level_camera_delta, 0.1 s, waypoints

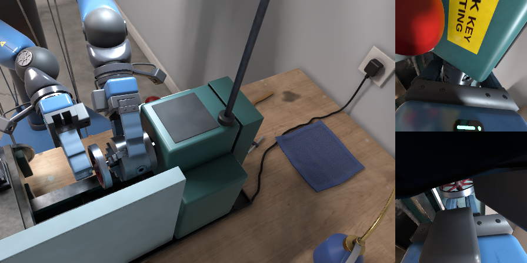R -126 484 286, 51 21 -83, 11 -98 -18, 22. L -51 482 329, 29 56 -77, 29 -82 -49, 81. Camera 682, 11 78 62, 99 -14 0

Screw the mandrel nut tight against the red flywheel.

R500500499509499505478 L500500500502500500490
